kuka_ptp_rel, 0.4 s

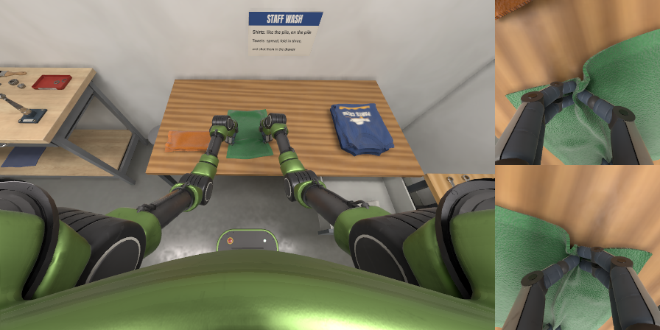R joints -9 29 60 14 -52 157, 691 -108 838, -2 -1 -100, -89 -45 2, 0, tips 0 -6 142, 12 8 145, -12 9 145. L joints -11 27 62 11 -52 162, 681 91 838, -2 2 -100, 90 -43 -2, 1, tips 0 8 143, 12 -10 145, -12 -10 145. Torso joints 678. Base. Head 0 63. Camera 97 0 1663, 45 0 -89, 0 -100 0

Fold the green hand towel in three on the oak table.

R: PTP_REL {A1 0.07, A2 -2.42, A3 7.03, A4 -0.15, A5 -3.01, A6 0.79}
L: PTP_REL {A1 0.23, A2 -2.18, A3 6.61, A4 0.78, A5 -2.78, A6 -0.59}
L: GRIP(0.3)
